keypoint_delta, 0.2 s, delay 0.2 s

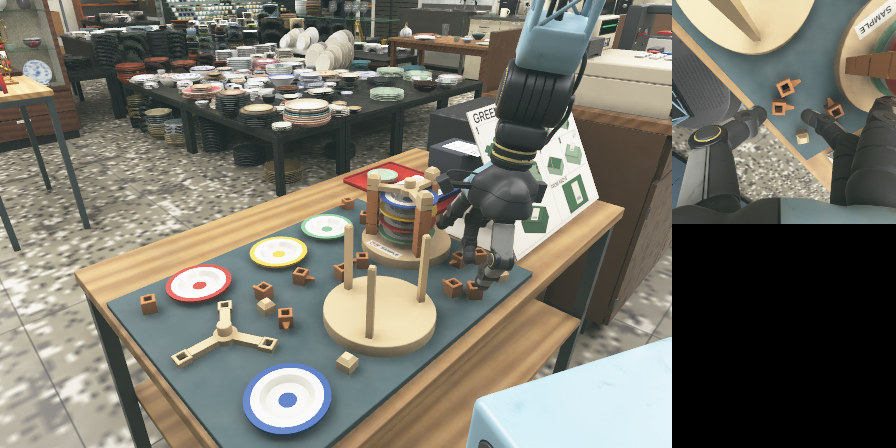R 230 407 626, -12 99 2, -4 -2 100, 46, tips 0 -36 176, 30 119 162, 0 34 178, -30 121 160. Camera 480, 0 47 88, 100 0 0

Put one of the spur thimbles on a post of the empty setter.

R501522500501499496499499505t500500500i500506494m500499500r500504496
